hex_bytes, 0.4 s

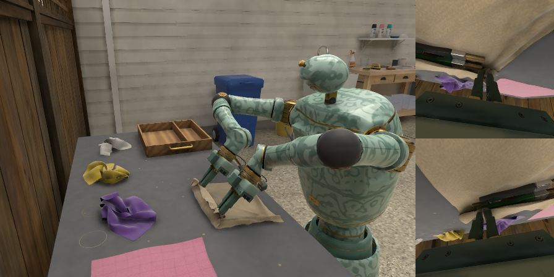R -17 516 972, -63 74 -22, 33 0 -94, 8. L 45 516 801, -64 74 -20, 31 0 -95, 8. Base. Camera 563, 0 33 94, 100 0 0

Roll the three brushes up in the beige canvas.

7D18007718128F3811C607DA7FF7757F08FD80FC57800800800
